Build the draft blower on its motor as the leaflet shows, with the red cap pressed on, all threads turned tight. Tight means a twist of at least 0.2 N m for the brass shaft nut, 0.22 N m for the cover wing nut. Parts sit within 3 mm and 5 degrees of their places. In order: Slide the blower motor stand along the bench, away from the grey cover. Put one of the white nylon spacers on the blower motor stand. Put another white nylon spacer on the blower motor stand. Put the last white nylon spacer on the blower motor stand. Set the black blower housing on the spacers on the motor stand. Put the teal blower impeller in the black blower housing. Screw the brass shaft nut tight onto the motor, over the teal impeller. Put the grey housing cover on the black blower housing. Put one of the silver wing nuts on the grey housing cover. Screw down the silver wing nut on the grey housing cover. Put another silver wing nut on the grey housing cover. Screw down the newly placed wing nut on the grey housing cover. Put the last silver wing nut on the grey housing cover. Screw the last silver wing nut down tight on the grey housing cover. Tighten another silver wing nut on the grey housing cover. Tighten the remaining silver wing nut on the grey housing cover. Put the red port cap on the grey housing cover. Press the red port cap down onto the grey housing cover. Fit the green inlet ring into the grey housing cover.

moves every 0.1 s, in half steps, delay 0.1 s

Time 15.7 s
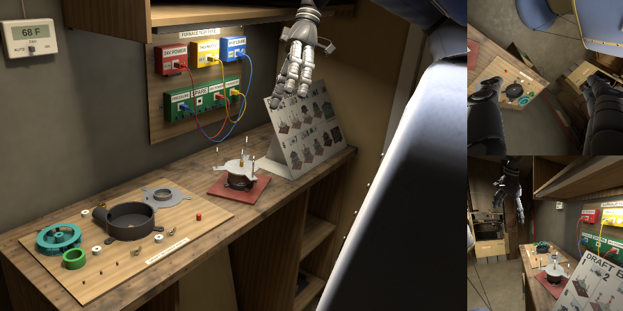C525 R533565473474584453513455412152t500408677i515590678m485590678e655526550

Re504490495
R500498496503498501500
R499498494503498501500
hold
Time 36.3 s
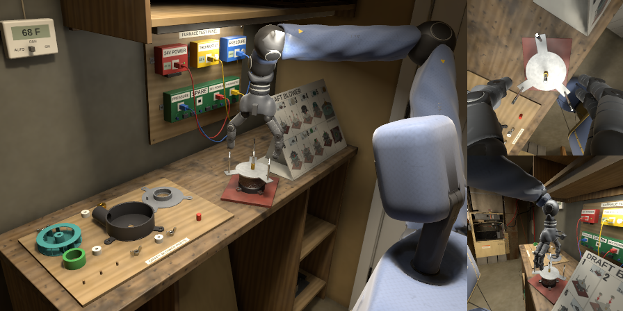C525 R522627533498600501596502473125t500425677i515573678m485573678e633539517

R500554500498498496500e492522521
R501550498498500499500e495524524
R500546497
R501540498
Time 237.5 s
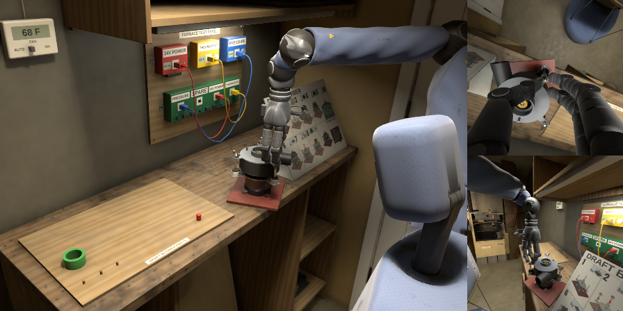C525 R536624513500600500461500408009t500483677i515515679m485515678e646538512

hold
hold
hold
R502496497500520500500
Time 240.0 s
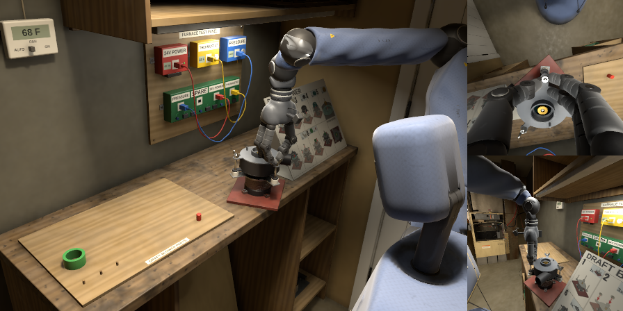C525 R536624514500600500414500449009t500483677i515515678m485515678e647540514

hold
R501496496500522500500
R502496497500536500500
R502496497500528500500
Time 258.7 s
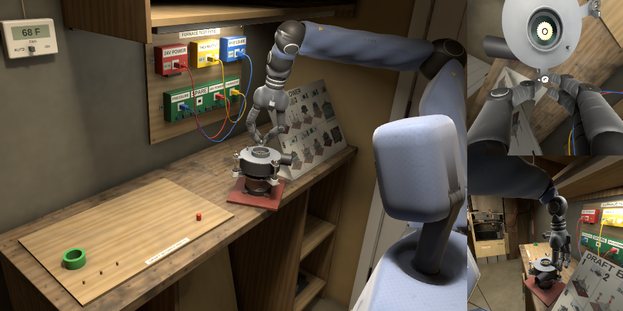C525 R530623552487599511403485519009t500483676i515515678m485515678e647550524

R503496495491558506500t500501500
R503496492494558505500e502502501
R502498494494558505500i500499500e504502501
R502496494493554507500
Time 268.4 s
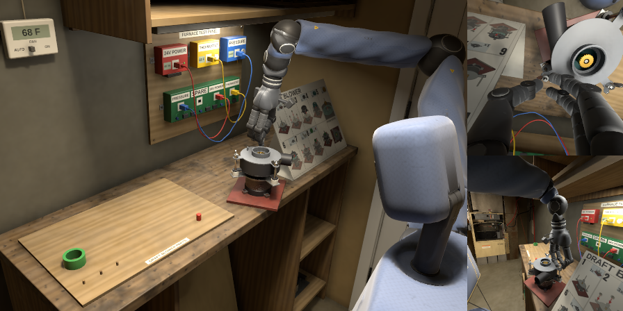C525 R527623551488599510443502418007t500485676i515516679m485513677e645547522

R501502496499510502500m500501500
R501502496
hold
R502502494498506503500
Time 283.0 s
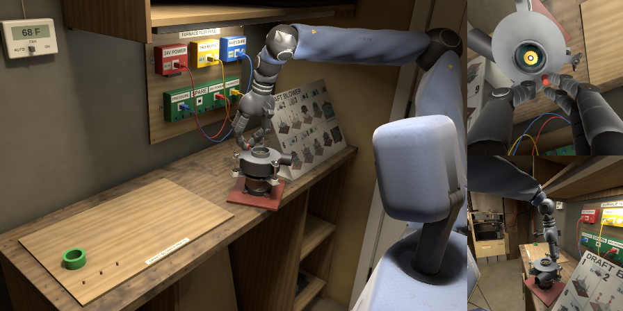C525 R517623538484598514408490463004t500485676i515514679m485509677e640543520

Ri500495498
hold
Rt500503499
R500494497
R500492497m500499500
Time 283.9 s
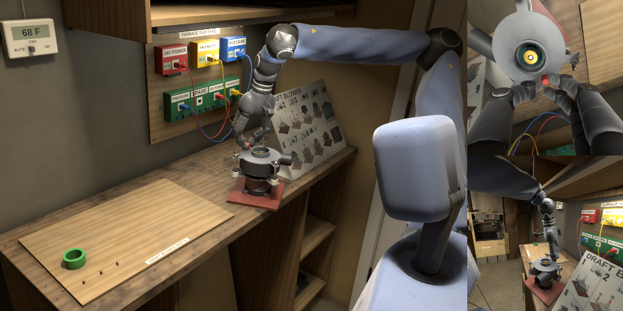C525 R517622538484598514408490463003t500485676i515514678m485508677e640543520

R502502497
hold
R500498497
R500498497
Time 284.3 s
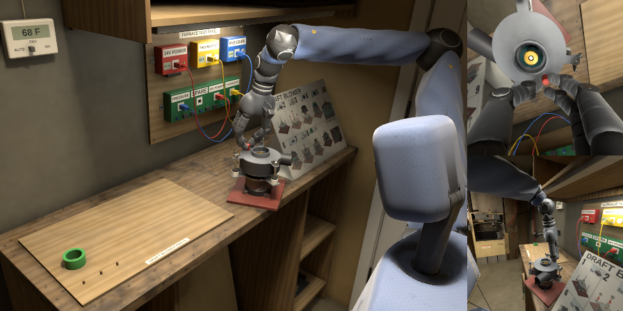C525 R517623538484598514408490463003t500485676i515514678m485508677e640543520

hold
Rt500502499i500496499
Rt500501500i500499500
Rt500499500i500501500m500501500
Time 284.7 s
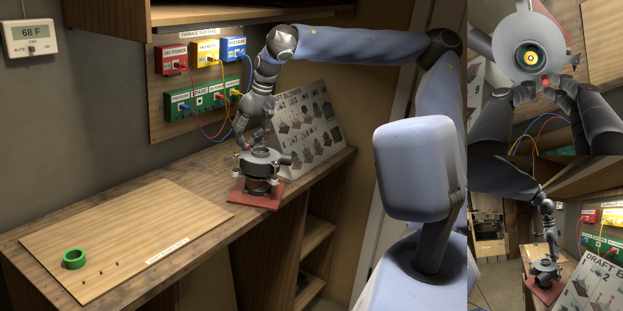C525 R517623538484598514408490463003t500485676i515514678m485508677e640543520

Rt500498500i500502500m500503500
Rt500496500i500503500m500504500
Rt500496500i500504500m500505500
Rt500498500
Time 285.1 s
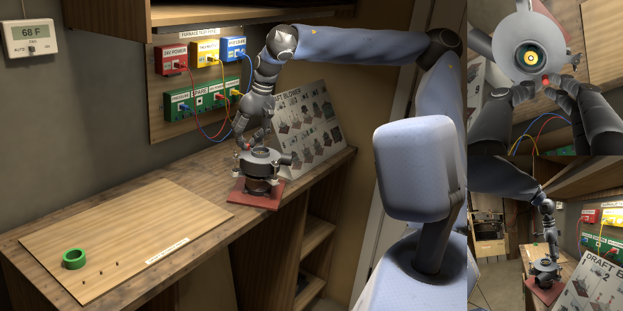C525 R517623538484598514408490463008t500483676i515516679m485510677e640543520

Rm500506501
Rm500505501
hold
R500494497
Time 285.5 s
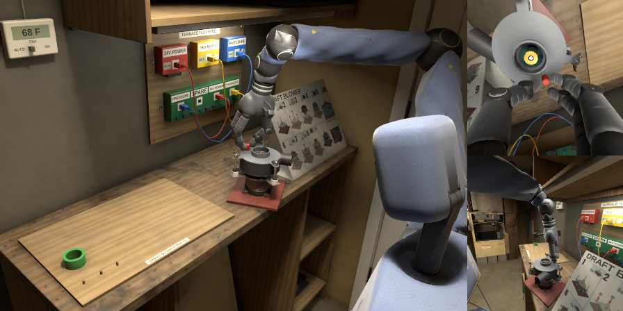C525 R517623538484598514408490463014t500480677i515519679m485516678e640543520

R500480497i500500499m500502500
R501468498e503490490
R509470504m500501500e510494490
R518482513e516504499
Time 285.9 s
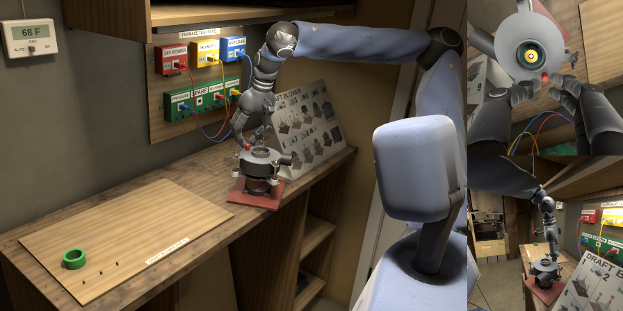C525 R517620538484598514408490463015t500480677i515519678m485518678e640542519

R517498514e517510507
R512506511
R506510502
R501510498
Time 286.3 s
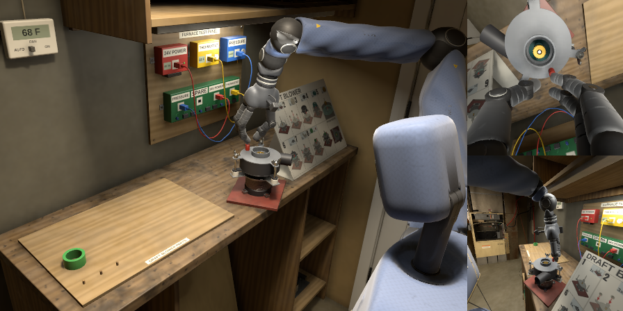C525 R520619541483598514408490463016t500480676i515519678m485519678e643543518

R500512497i500500501
R500516497
R500520497
R500524497i500501503
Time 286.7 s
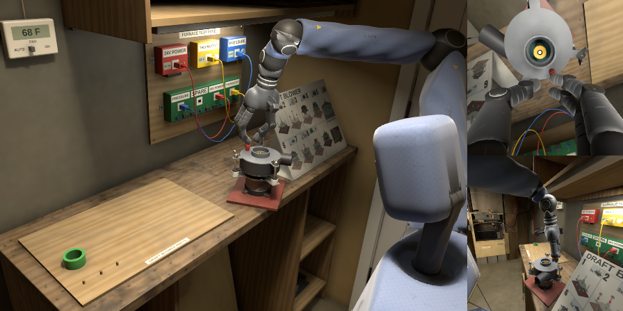C525 R520619541483598514408489463015t500480677i515517676m485519678e643544519

R500528497i500502504
R501532498i500503505
Ri500505506
R503532500i500506507
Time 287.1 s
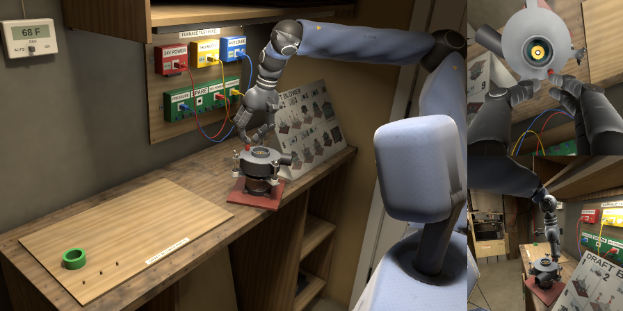C525 R519620541482597513408488463014t500480677i515515674m485519678e643545520

Ri500507508
Ri500508508
R504530498i500509509
R506520499i500510509
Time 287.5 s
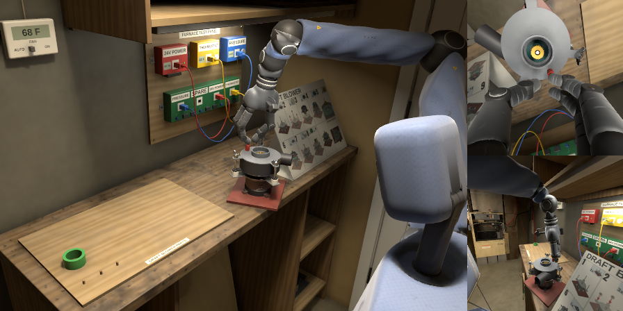C525 R519620541482598512408487463013t500480677i515515675m485519678e643545521

R507510500i500511509
R506500499i500511507e499492492
R501492498i500511506e497488488
R490492490e489488492
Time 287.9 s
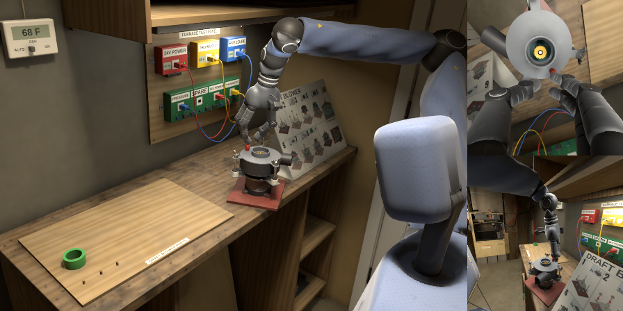C525 R520618541483598513408488463016t500480677i515519681m485519678e644544519

R481496479i500506501e482488497
R480504476i500497497e484494501
R488512482i500493495
R496520492i500493495
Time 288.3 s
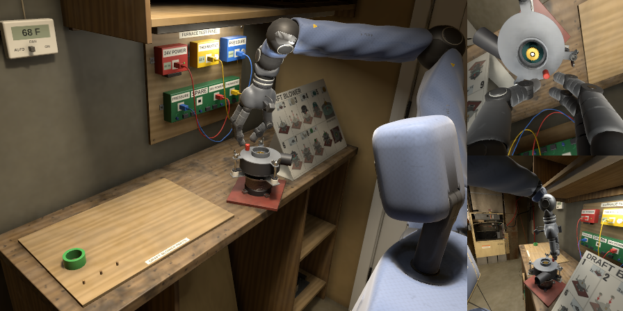C525 R517619538484598514408490463018t500480677i515524682m485519678e641541518

R500522497
R500514497
hold
hold
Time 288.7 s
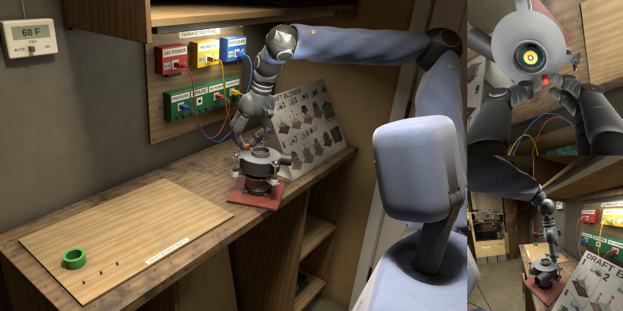C525 R517623538484598515408490463015t500480676i515518678m485519678e640543520

hold
Rt500504500i500496500m500496500
Rt500505500i500495500
Rt500505500m500495500
Rt500505500i500495500m500495500
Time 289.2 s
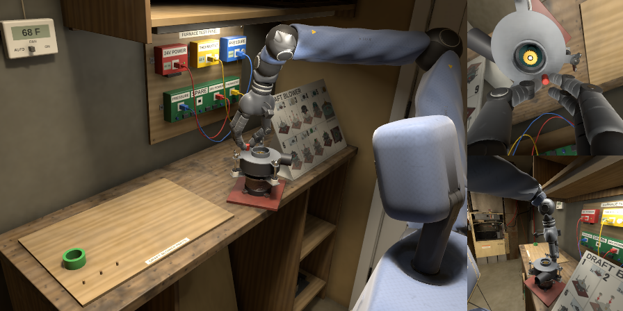C525 R517623538484598515408490463010t500483677i515516678m485516678e640543520

Rt500499500i500501500m500495500
Rm500495500
Ri500500499m500495500
Rt500503499i500497499m500500499
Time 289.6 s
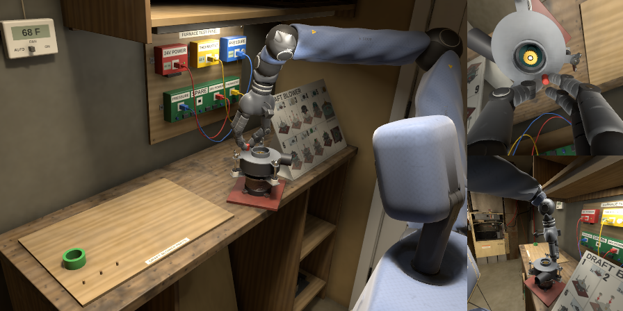C525 R517623538484598514408490463007t500484677i515516678m485511678e640543520

Rt500506498i500495499m500499499
hold
hold
Rt500503499
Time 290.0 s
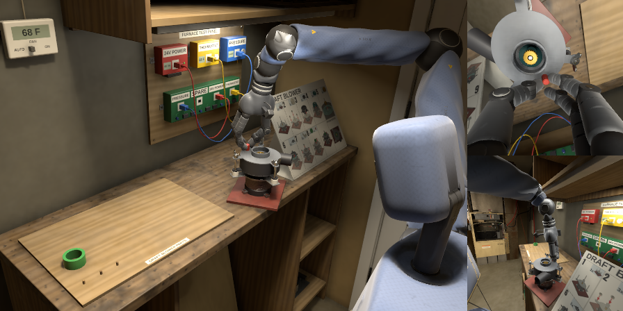C525 R517623538484598514408490463004t500486676i515515678m485509677e640543520

Ri500495498
hold
hold
hold
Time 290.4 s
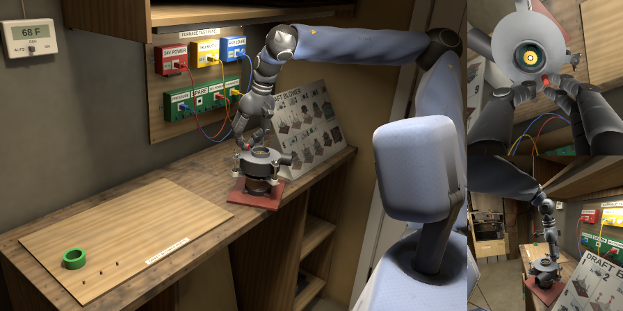C525 R517623538484598514408490463003t500486676i515515678m485509677e640543520

hold
R500494497
R500492497
hold
hold
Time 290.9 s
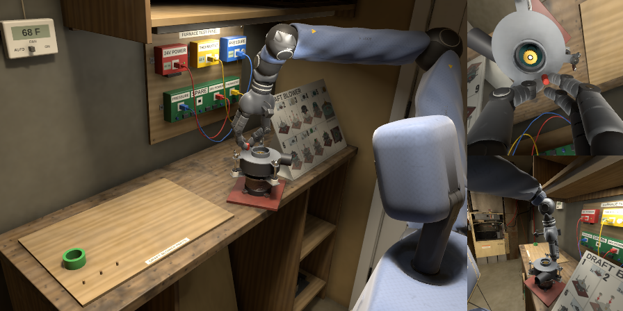C525 R517622538484598514408490463003t500486676i515515678m485509677e640543520

hold
R500500497
R500502497
hold
hold
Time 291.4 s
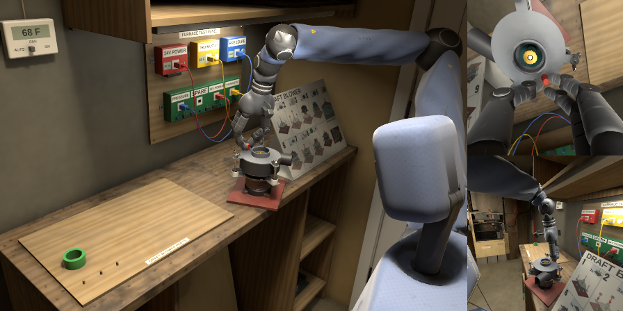C525 R516623538484598514408490463003t500486676i515515678m485509677e640543520

hold
Rt500501500i500498499
Rt500501500i500499500
Rt500499500i500502500m500502500
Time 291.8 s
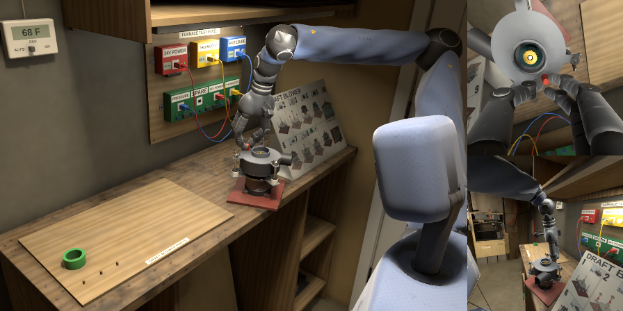C525 R516623538484598514408490463003t500486676i515515678m485509677e640543520

Rt500497500i500503500m500503500
Rt500496500i500504500m500505500
Rt500496500i500504500
Rt500498500i500501500m500506501
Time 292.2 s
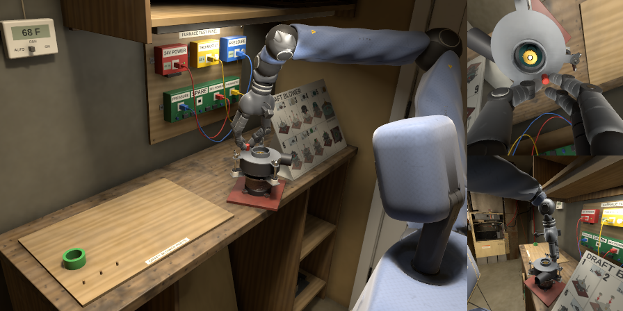C525 R516623538484598514408490463009t500483677i515517678m485511677e640543520

Rt500499500m500505501
Rm500504501
hold
R501488496m500502500
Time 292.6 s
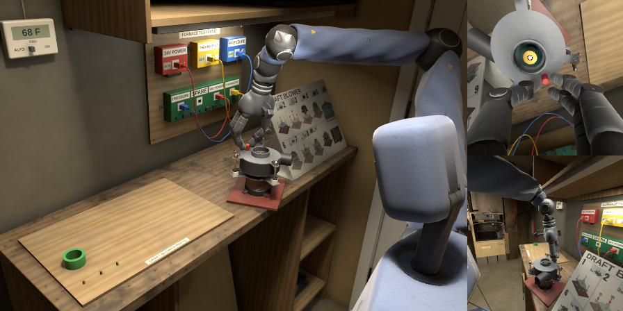C525 R516623538484598514408490463014t500481677i515519678m485517678e640543520

R502472497
R506466502
R516476512e516498494
R520492514
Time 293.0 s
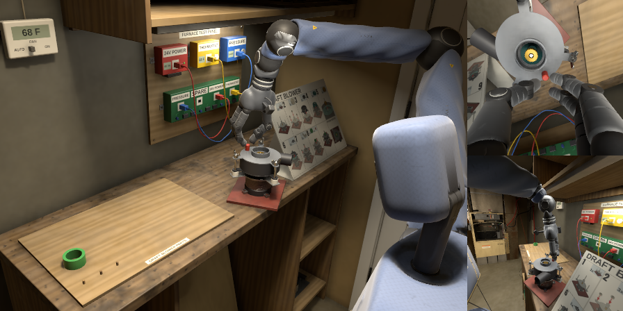C525 R517619538483598514408490463015t500481677i515519678m485518678e640542519

R515504510
R507510505
R502512501
R500514497
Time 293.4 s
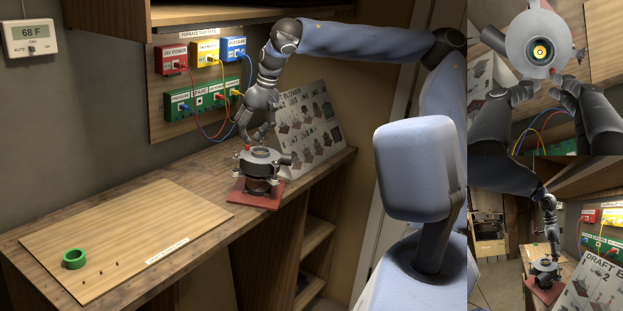C525 R520619541483598514408490463015t500481677i515518678m485519678e643543519

R500518497i500501501
R498522499
R500526500i500502502
R501530498i500503504
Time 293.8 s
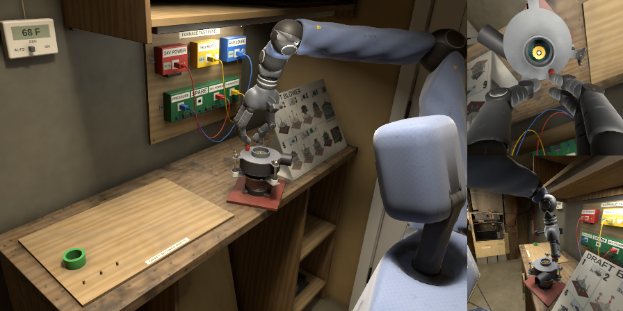C525 R520620541482598514408489463014t500481677i515517675m485519678e643544520

R501534498i500504505
R501536498i500505506
Ri500506507
Ri500507508
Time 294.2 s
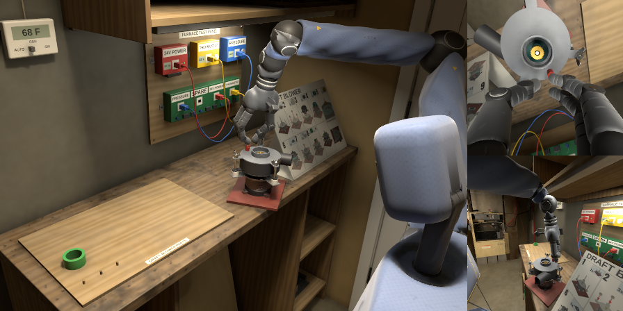C525 R519620541482597513408487463014t500481677i515515673m485519678e643545521

Ri500509509
Ri500510510
R506528499i500511510
R507516500i500512510e500496497
R507506500i500513509e499492492
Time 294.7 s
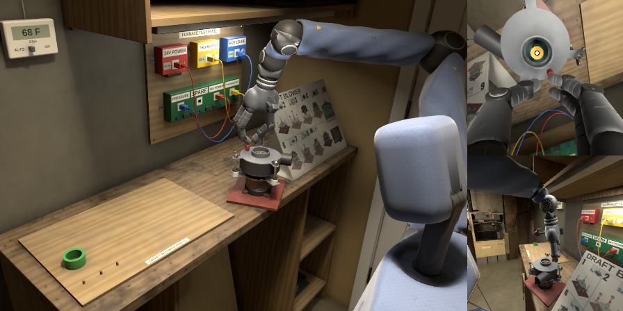C525 R519620541482598512408487464014t500481677i515515675m485519678e644545521

R504496501i500512508e499492492
R496492495i500511505e492490494
R484492484e485486494
R479498478i500503499
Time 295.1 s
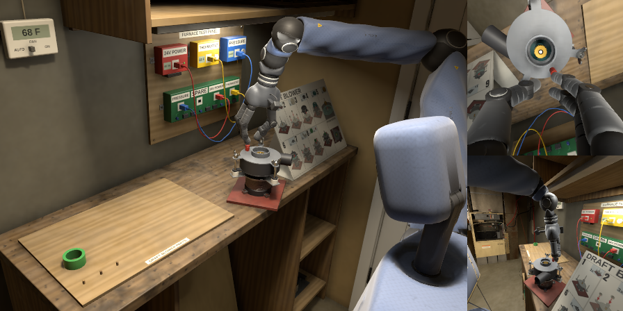C525 R520618541483598513408489463018t500481677i515523683m485519678e643543519

R484506478i500494495
R492516487i500491495
R497524493i500493496
R500520497i500497498
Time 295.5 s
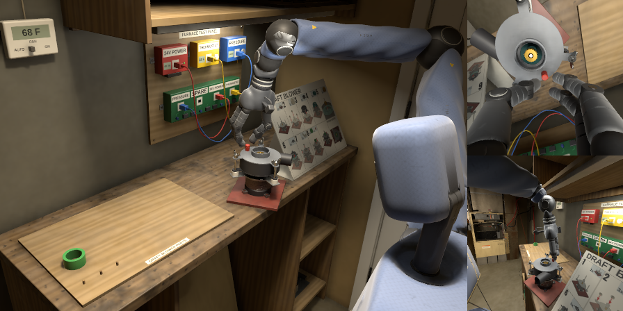C525 R517620538484598514408490463017t500481677i515522680m485519678e640542519

hold
hold
hold
Rt500505500i500495500m500495500
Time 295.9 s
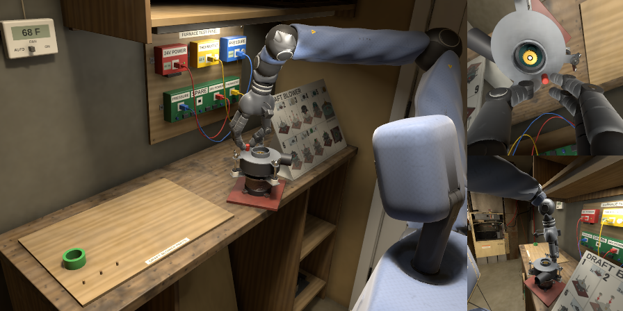C525 R516623538484598515408490463015t500481677i515519678m485519678e640543520

hold
Rt500505500i500495500
Rt500500499i500495500m500495500
Ri500499500m500495500
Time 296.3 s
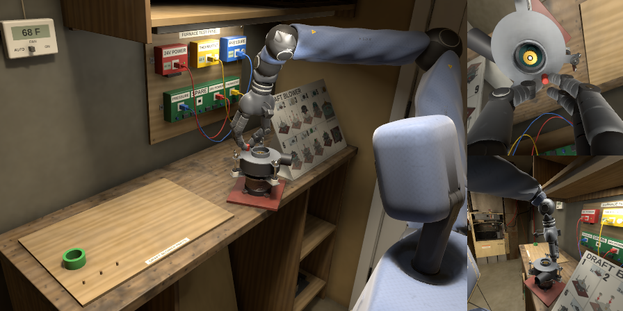C525 R517623538484598514408490463008t500484677i515515678m485514678e640543520

Rm500495500
Rm500495500
Rt500503499i500496498m500499499
Rt500504499i500495498m500499499
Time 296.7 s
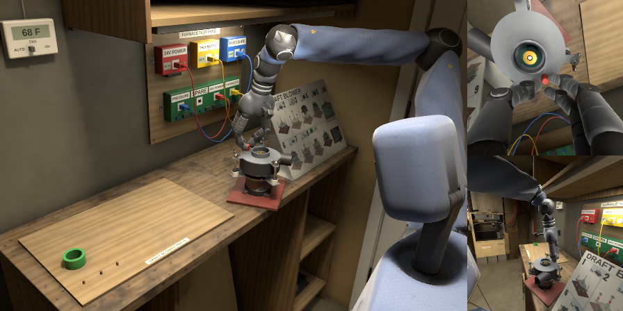C525 R516623538484598514408490463006t500483676i515514679m485508678e640543520

Rt500503499m500501499
Ri500496499
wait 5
R500496497
R500494497
R500492497
hold
hold
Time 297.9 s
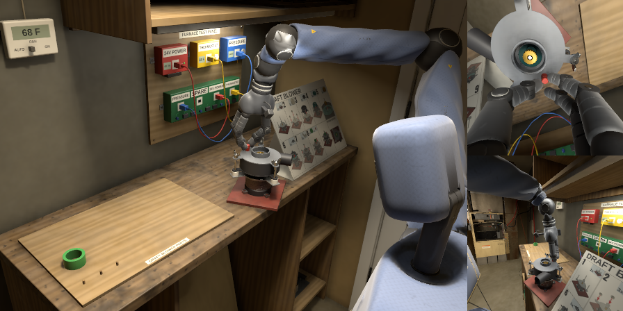C525 R516622538484598514408490463005t500484676i515514678m485509677e640543520

hold
R501500496
R501504496
hold
hold
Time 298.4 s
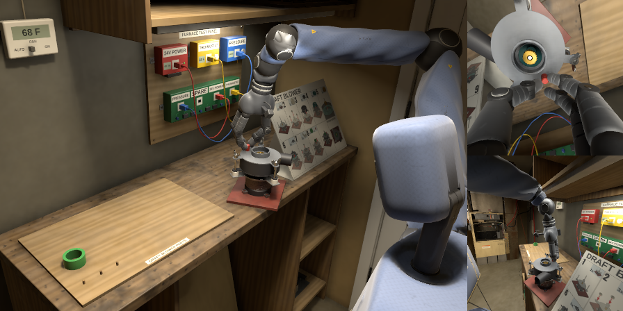C525 R516623538484598515408490463004t500484676i515513678m485509677e640543520

R500498497
R500496497
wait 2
R501494496t500501500i500498499
Rt500501500i500499500
R500494497t500499500i500502500m500502500
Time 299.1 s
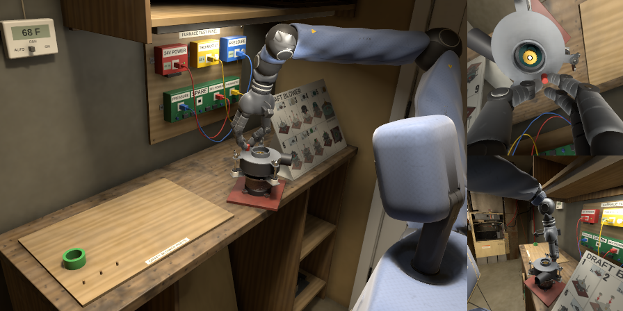C525 R516622538484598514408490463005t500484676i515514678m485509677e640543520

R501492498t500497500i500503500m500503500
R500478497t500496500i500504500m500505500e503494492
R499464494t500492500i500509500m500511501e500486486
R491466479t500484500i500516500m500519501e492484487
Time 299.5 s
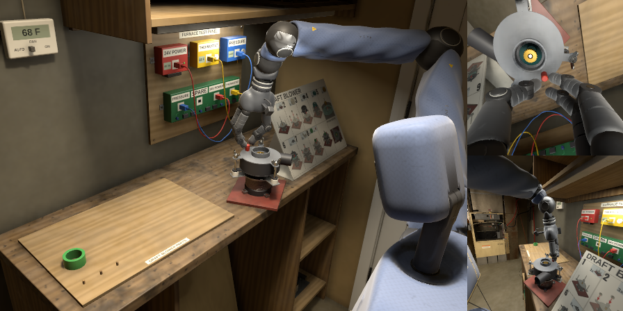C525 R516620538483598514408490463012t500480676i515517679m485512677e640542519

R477476459t500478501i500522500m500525501e480484490
R458486431498500499500t500485500e459480488
R442490406497500498500t500492500i500510499e441472482
R432494392498500496500e429470479
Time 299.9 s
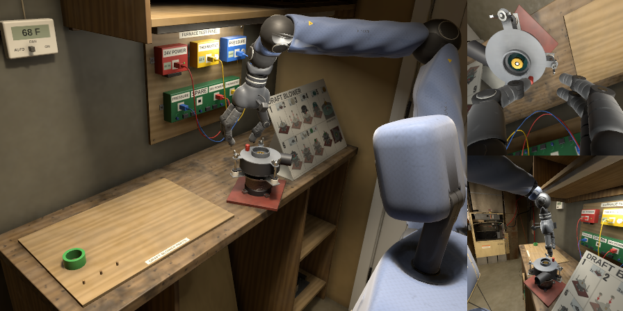C525 R510615527484598514408490463054t500460677i515538679m485537678e635537515

R429498386498500496500e422472479
R430502388495500497500m500501500e419478479
R429504390492500497500e416482479
R424510389493498495500e409486479
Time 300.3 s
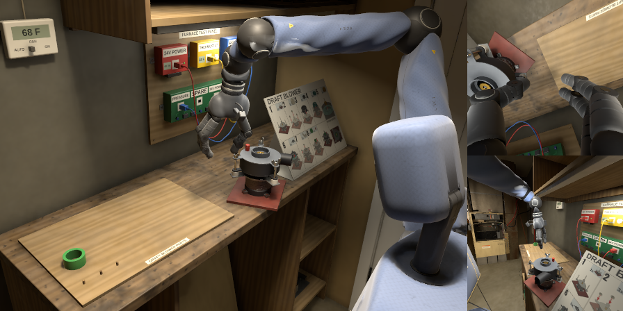C525 R495616503488598512407493464057t500459677i515540678m485539678e618530509

R423514391495498497500e406490477
R421518394495500497500e401494476
R418522397493500495500e397500476
R414530404492500497500e393506475
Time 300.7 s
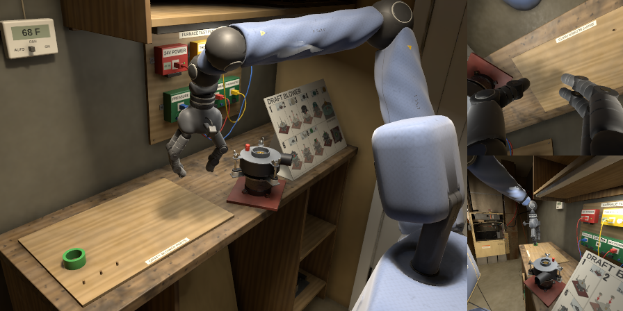C525 R478619481492599509407495464057t500459677i515540678m485539678e596526502

R410534409494500498500e390514475
R406538418495500497500e387520473
R401542422495500497500e381524467
R396544428495500497500e382530462
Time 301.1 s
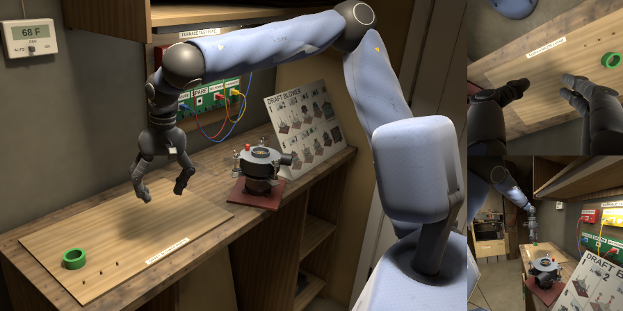C525 R458628462495600505407498464057t500459677i515540678m485539678e571527494

R395542434494500498500e385534457
R391540436496500499500e387538451
R391536439497500498500e389540442
R391534439e392542435
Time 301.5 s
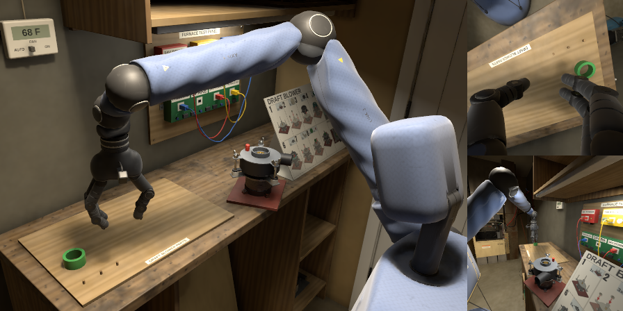C525 R435637448499600502407500464057t500459677i515540678m485539678e546533483

R396528443497500500500e403542433
R419520455e426534445
R443512469499500502500
R473502486
